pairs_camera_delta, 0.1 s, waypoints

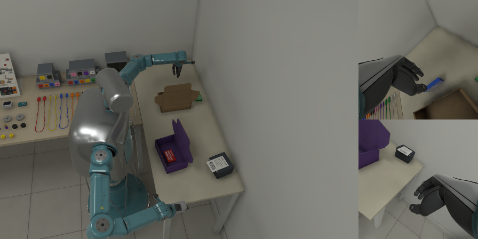R -12 466 1511, -13 45 88, 95 -21 25, 26, tips 15 27 124, 21 67 125, 4 68 125. L -16 -321 2075, -5 75 65, 34 63 -70, 24, tips 14 -27 125, 24 -66 128, 3 -65 127. Base. Camera 2387, 6 -63 -78

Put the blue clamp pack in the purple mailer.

R: position x=+0 y=+0 z=+0 rotation rx=+0.1 ry=-0.2 rz=-0.2 grip=+1 thumb thumb_x=+0 thumb_y=+0 thumb_z=+0 index index_x=+0 index_y=+0 index_z=+0 middle middle_x=+0 middle_y=+0 middle_z=+0 | L: position x=-7 y=+9 z=+16 rotation rx=+1.1 ry=+0.2 rz=+0.3 grip=+47 thumb thumb_x=+0 thumb_y=+24 thumb_z=-1 index index_x=-2 index_y=-22 index_z=-2 middle middle_x=+1 middle_y=-24 middle_z=-2 | base forward=+0 left=+0 turn_left=+0.0
